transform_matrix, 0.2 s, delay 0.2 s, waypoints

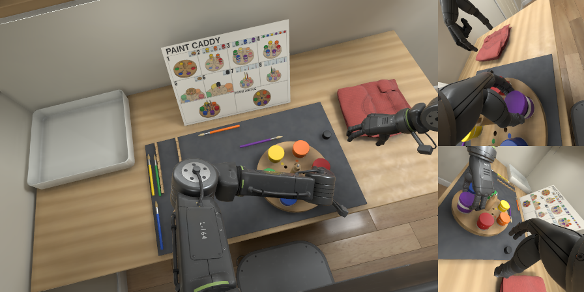R 430 -271 151, 0 1 -100, 50 87 0, 66, tips 12 0 105, 20 79 105, 5 79 105, -8 34 55, -18 33 50. L 337 -111 84, -11 12 -99, -63 76 17, 46, tips 12 -10 105, 19 -68 105, 5 -69 105, -9 -36 47, -18 -35 42. Base. Camera 195 154 894, 40 0 -91, -22 -97 -9
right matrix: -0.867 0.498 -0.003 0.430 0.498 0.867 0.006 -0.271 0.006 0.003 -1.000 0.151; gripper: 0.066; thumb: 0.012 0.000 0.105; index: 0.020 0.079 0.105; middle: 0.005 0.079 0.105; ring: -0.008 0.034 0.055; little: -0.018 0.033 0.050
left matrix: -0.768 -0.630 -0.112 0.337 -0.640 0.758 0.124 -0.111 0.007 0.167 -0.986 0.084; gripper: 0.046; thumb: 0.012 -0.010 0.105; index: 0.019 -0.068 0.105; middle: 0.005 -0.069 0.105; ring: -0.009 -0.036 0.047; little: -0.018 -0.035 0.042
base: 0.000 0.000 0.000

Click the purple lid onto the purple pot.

right matrix: -0.870 0.493 0.000 0.430 0.493 0.870 0.001 -0.271 0.001 0.001 -1.000 0.151; middle: 0.005 0.078 0.105
left matrix: -0.768 -0.634 -0.083 0.333 -0.640 0.764 0.086 -0.106 0.009 0.120 -0.993 0.078; gripper: 0.031; thumb: 0.017 -0.056 0.086; index: 0.017 -0.043 0.099; middle: 0.004 -0.043 0.097; ring: -0.009 -0.035 0.047; little: -0.018 -0.034 0.043
base: 0.000 0.001 0.001
